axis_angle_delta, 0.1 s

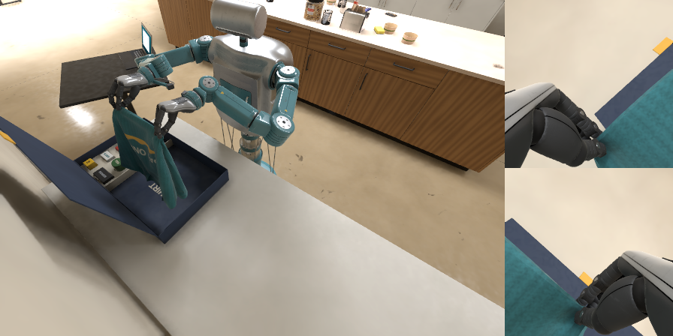R 623 -104 480, 74 1 -67, 67 0 74, 0, tips 12 37 125, 21 50 125, 3 52 126. L 622 114 480, 74 1 -67, -67 -1 -74, 0, tips 15 -35 125, 22 -48 125, 3 -49 127. Base. Camera 872 672 980, -50 -37 -78, -61 79 1

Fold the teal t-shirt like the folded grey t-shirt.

right position: 0.0 0.1 0.0; rotation: -0.85 -0.28 -0.44 0.1; thumb: 0.6 3.0 -1.3; index: -0.2 -1.9 -1.0; middle: 0.1 -1.1 -0.6
left position: 0.0 0.1 0.0; rotation: -0.60 -0.36 -0.72 0.1; thumb: 0.3 -3.3 -1.4; index: -0.4 1.8 -0.9; middle: 0.2 1.2 -0.7
base: -0.9 3.7 0.0
